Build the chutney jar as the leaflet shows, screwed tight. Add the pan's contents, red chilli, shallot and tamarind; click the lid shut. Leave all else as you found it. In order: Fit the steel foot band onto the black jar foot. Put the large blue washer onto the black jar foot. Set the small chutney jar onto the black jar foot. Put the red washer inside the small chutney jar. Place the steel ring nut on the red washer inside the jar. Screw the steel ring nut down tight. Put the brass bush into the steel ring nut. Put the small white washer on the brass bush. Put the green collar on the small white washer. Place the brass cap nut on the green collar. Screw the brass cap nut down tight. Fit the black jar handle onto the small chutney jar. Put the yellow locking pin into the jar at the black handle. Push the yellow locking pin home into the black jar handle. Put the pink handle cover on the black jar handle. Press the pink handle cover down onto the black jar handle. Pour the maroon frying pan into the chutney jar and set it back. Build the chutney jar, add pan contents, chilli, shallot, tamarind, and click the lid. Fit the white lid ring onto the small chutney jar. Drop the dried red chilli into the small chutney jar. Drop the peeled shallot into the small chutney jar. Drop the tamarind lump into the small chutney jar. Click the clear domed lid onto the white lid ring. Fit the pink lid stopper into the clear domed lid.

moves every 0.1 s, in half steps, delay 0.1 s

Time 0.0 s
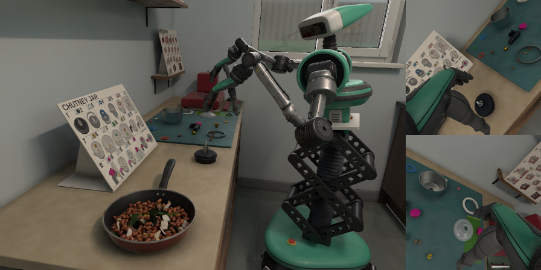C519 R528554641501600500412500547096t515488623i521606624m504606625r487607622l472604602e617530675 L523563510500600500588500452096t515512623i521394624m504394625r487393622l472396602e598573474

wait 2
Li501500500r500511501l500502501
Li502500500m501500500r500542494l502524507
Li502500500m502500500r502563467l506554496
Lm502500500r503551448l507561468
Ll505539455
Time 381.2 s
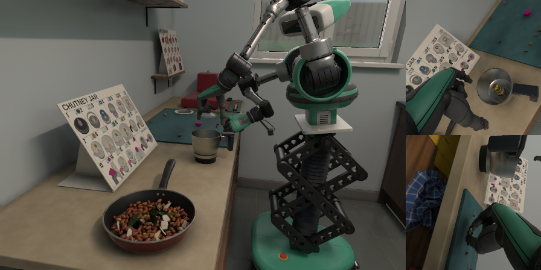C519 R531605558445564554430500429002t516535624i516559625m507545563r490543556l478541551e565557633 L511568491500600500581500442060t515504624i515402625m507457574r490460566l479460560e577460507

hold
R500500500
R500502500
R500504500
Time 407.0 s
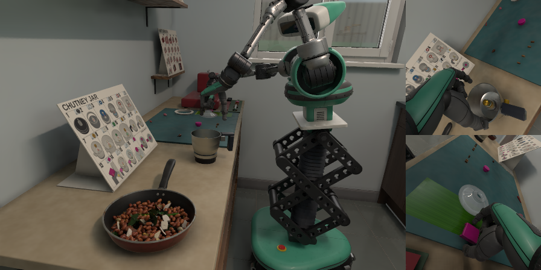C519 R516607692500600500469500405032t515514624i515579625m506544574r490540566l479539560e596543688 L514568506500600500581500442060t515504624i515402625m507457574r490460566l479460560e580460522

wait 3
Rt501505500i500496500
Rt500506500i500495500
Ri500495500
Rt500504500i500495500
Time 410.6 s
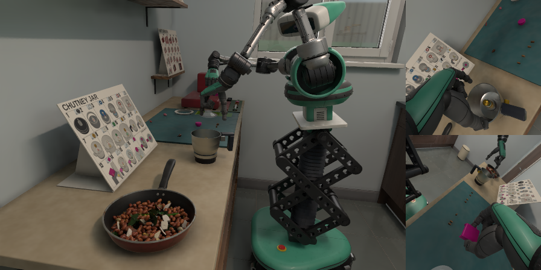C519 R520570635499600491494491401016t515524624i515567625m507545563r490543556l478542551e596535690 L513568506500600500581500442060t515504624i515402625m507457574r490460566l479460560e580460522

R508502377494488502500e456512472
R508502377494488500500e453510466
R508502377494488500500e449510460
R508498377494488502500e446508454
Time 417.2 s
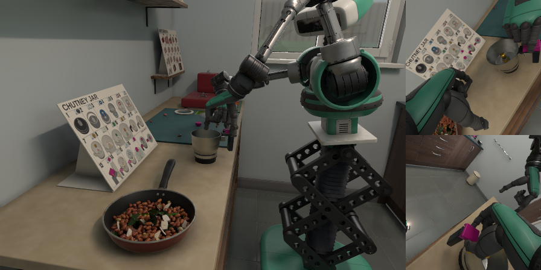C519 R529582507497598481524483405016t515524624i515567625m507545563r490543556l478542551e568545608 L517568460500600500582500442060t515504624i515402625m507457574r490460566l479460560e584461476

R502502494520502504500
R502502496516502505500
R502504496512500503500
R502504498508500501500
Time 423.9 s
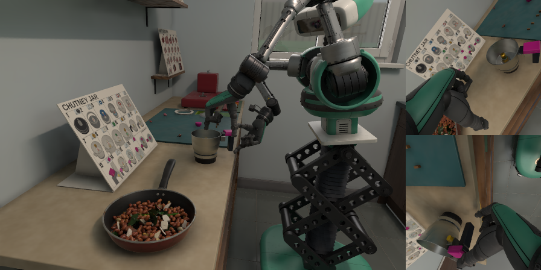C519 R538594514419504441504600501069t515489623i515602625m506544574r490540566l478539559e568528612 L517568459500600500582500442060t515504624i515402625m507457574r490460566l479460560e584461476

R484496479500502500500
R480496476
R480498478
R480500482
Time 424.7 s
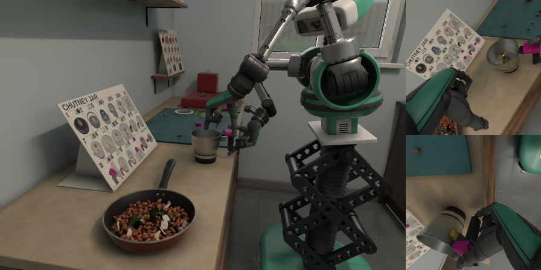C519 R532593507419504442504600501069t515489623i515602625m506544574r490540566l478539559e565528606 L517568459500600500582500442060t515504624i515402625m507457574r490460566l479460560e584461476

hold
Rt500506501i500501500
Rt500508501i500501500
Rt500507501
Rt500505500
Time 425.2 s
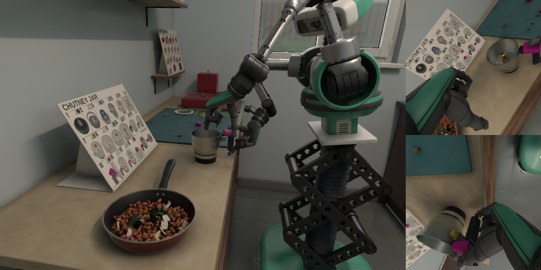C519 R532593507419504442504600501064t515494624i515602625m506544574r490540566l478539559e565528606 L517568459500600500582500442060t515504624i515402625m507457574r490460566l479460560e584461476

Rt500505500
hold
Rt500501500i500499500
Rt500510501i500489503m500499499r500500499l501500499
Rt501524500i501476504m501500497r500500497l501501498
Rt502540497i502463502l501501497
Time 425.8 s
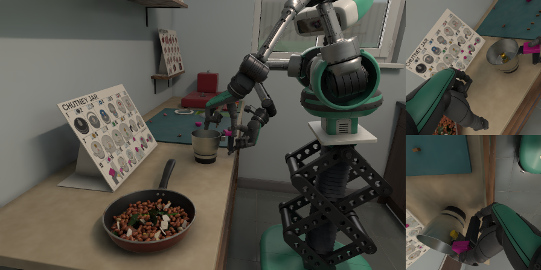C519 R532593507419504442505600501057t515499624i515599626m506544574r490540565l479539559e565528606 L517568459500600500582500442060t515504624i515402625m507457574r490460566l479460560e584461476

Rt502544495i502462500m500500497r500500497
Rt502545495i502465500m500500497r500500497l500500498
Rt502544495i502466500m500500497r500500497l500500498
Ri502466500m500500497r500500497l500500498
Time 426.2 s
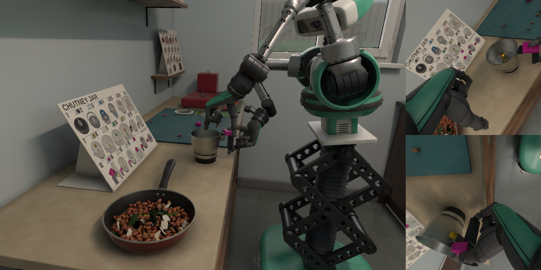C519 R532593507419504442505600501055t515499625i515595627m506544569r490540562l479540556e565528606 L517568459500600500582500442060t515504624i515402625m507457574r490460566l479460560e584461476

Ri502466500m500500497r500500497l501501498
Ri502466500m500500497r500501497l500501498
Ri502466500m500500497l500501498
Ri502466500m500500497r500501498l500501498
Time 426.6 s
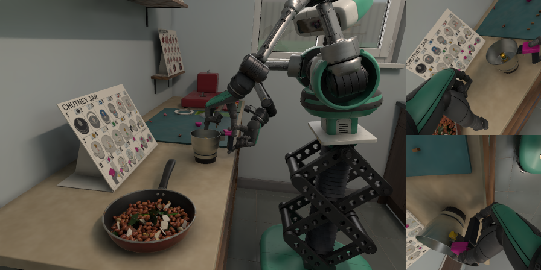C519 R532593507419504442505600501055t516499624i515595627m506544566r490540558l479541553e565528606 L517568459500600500582500442060t515504624i515402625m507457574r490460566l479460560e584461476

Ri502466500m500501498r500501499
Ri502466500m500501498r500501499l500501499
Ri502466500m500501499r499501499
Rr499501499
Rr499501499
Ri501466500r500501499
hold
Ri502467500r500501500
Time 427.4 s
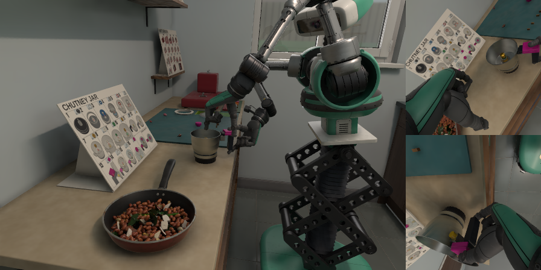C519 R532593507419504442505600501056t516499624i515595627m506545562r490542556l478542551e565528606 L517568459500600500582500442060t515504624i515402625m507457574r490460566l479460560e584461476

Ri502467500
Ri502467500
Ri502467500
Ri502467500
Ri502467500
Ri502467500
Ri502467500
Ri502467500
Ri502467500
Ri502467500
Ri502467500
hold
hold
Rt501544495
hold
Ri501468500
hold
hold
Rt502544495
hold
hold
Ri502468501
hold
hold
hold
Rt501544495
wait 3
Rt501545495
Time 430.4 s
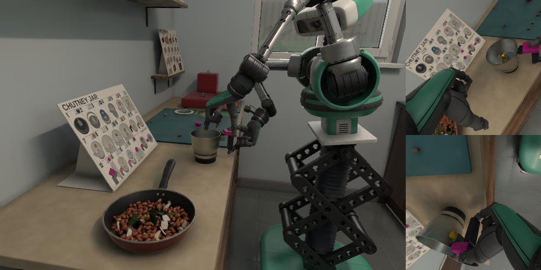C519 R532593507419504442505600501056t515499624i514595627m506545562r490543556l478542551e565528606 L517568459500600500582500442060t515504624i515402625m507457574r490460566l479460560e584461476

hold
hold
hold
Ri502469501
hold
Ri502469501
Ri502469501
Ri502469501
Ri502469501
Ri502469501
Ri502469501
Ri502469501
hold
Rt502545495i501469501
Ri501469501
Ri501469501
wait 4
Ri502470501
Ri502470501
hold
Ri501470501
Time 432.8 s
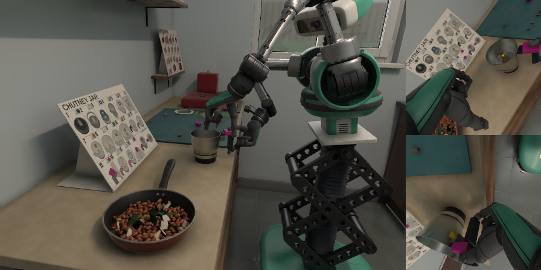C519 R532593507419504442505600501056t515499624i515595627m506545562r490543556l478542551e565528606 L517568459500600500582500442060t515504624i515402625m507457574r490460566l479460560e584461476

Ri501470501
Ri501470501
hold
hold
hold
Rt502546495
hold
hold
hold
hold
hold
hold
hold
Ri501471501
hold
hold
Ri502471501
Ri502471501
Ri502471501
hold
hold
hold
hold
hold
hold
hold
hold
hold
hold
hold
hold
hold
hold
hold
hold
hold
hold
hold
hold
hold
hold
hold
hold
Rt503546494
hold
hold
hold
hold
hold
hold
hold
hold
Rt502546494
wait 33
Rt501541497i501474502
Rt500519501i500489502
Rt500499500i500501500
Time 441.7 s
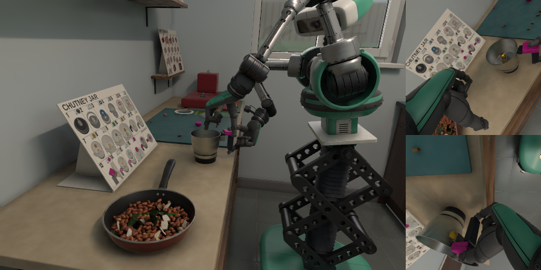C519 R532593507419504442505600501056t515499625i515595627m506545562r490543556l478542551e565528606 L517568459500600500582500442060t515504624i515402625m507457574r490460566l479460560e584461476

Ri500501500
Rt500498500i500501500
Rt500498500i500501500
Rt500496500
Rt500491499i501504499m500499505r500498503l501498503
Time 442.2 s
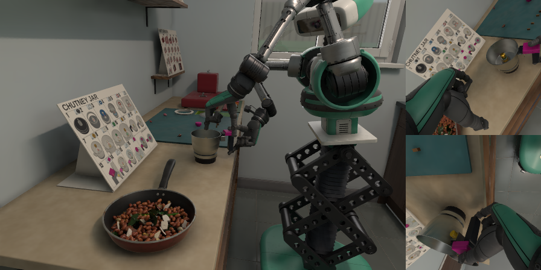C519 R532593507419504442505600501061t515496624i514599626m506545562r490543556l478542551e565528606 L517568459500600500582500442060t515504624i515402625m507457574r490460566l479460560e584461476

Ri501506498m500498507r500497504l500499503
Ri501507498m500499508r500499505l500499504
Rm500500506r500499503l500499502
Rm500500505l500500502
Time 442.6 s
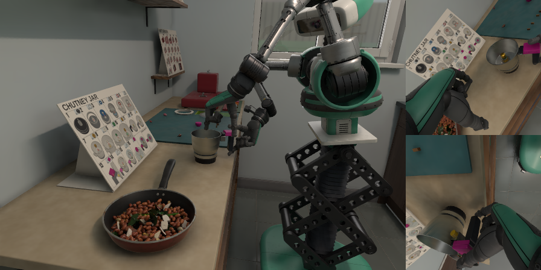C519 R532593507419504442504600501070t515488623i515604624m506543570r490541561l478541555e565528606 L517568459500600500582500442060t515504624i515402625m507457574r490460566l479460560e584461476

Ri500501500r500500502l501498503
Rr500500502
Rr500500502l501499503
Rr500500502
Rr500500502
Rr500500502
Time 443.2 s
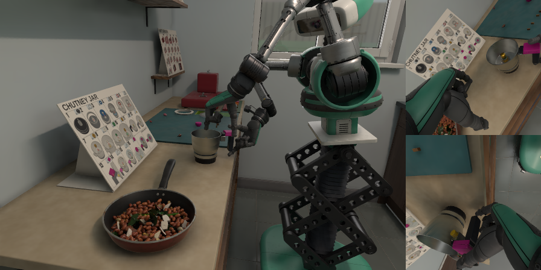C519 R532593507419504442504600501071t515488623i516606624m506543574r490540564l479539559e565528606 L517568459500600500582500442060t515504624i515402625m507457574r490460566l479460560e584461476

hold
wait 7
R519500514 Le503498492
R536498527500502498500
R542490529495508492500 Le505496488
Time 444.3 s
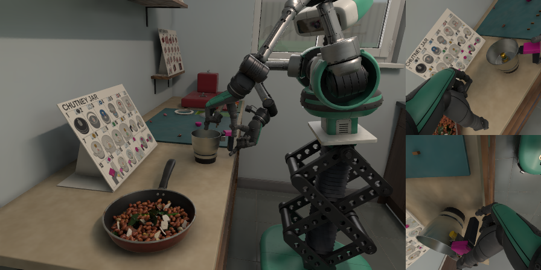C519 R534593509419504442505600501071t515488623i516606624m506543574r490540566l479539559e566528607 L517568459500600500582500442060t515504624i515402625m507457574r490460566l479460560e584460475

R538482523487516485500
R533474515478524476500
R527468510471530468500
R523462508469532464500
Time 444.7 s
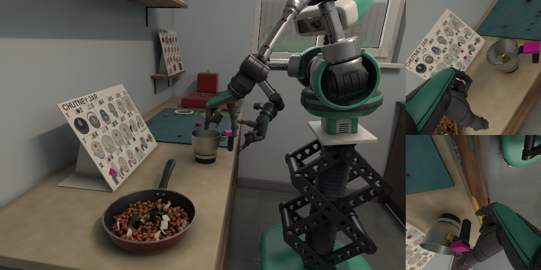C519 R542589514413510452518598488071t515488623i516606624m506543574r490540566l479539559e568528613 L518568459500600500582500442060t515504624i515402625m507457574r490460566l479460560e585460474

R519458507469534464500
R514456503469534464500
R510454499469534464500 L498500498
R502452498469534464500 L490500495
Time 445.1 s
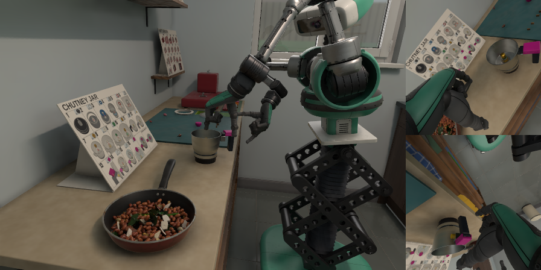C519 R545581516408526471537584460071t515488623i516606624m506543574r490540566l479539559e571529618 L517568459500600500582500442060t515504624i515402625m507457574r490460566l479460560e585460474

R496452500469534464500 L479502492
R491456507469534464500 L467504487e470516500
R483462515469534464500 L455506484500502500500e460522497
R476472522469534464500 L444506482
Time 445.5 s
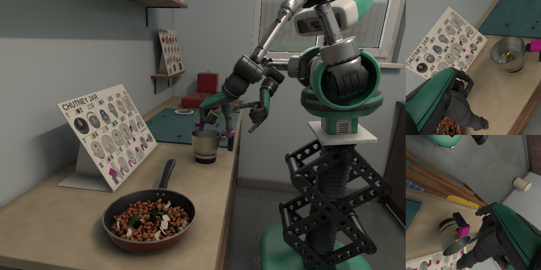C519 R544572517412546486543561433071t515488623i516606624m506543574r490540566l479539559e573529621 L512568457500600500581500442060t515504624i515402625m507457574r490460566l479460560e581462473

R470482529469534464500e529506536 L440506479500502502500
R470490531469534466500e531510538 L440506477500502502500
R469492533469534466500 L440506477
R469496533469534464500 L440508479500502500500
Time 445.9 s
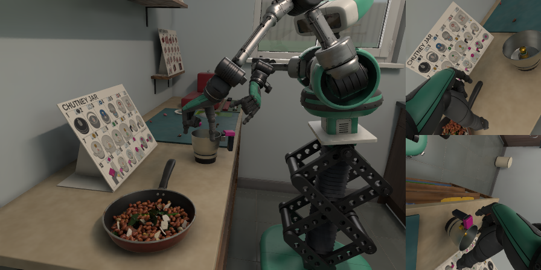C519 R539569524425565494536532412072t515488623i516606624m506543574r490540566l479539559e579531628 L499570453500600501580500440060t515504624i515402625m507457574r490460566l479460560e572467471

R467496535467534465500 L438506479
R467496535467534465500 L438506479500502502500
R469496535469534464500 L440506479
R469496533469532464500 L440506479500502502500
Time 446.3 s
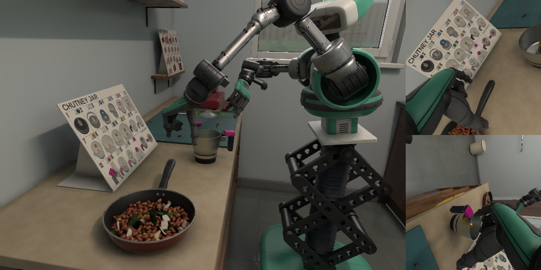C519 R532569531443582493517503401072t515488623i516606624m506543574r490540566l479539559e585535634 L486572448500600501579501439060t515504624i515402625m507457574r490460566l479460560e562476468

R469498535469532464500 L440508479500502502500e468544475
R467498535469534464500 L446508480500502502500
R467498535469534464500 L453504484
R469496535471532466500e519504512 L465502489
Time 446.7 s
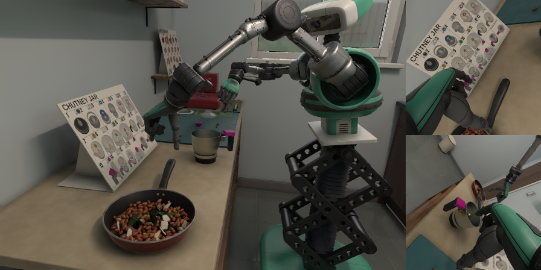C519 R526569538464592484490479403072t515488623i516606624m506543574r490540566l479539559e590538638 L474574444500600501579501438060t515504624i515402625m507457574r490460566l479460560e555485463

R473498534473530468500 L479502494500502502500
R480498526480524476500 L490500497e494512500
R485500517485516483500 Le496506504
R489500513489512487500 L500498500
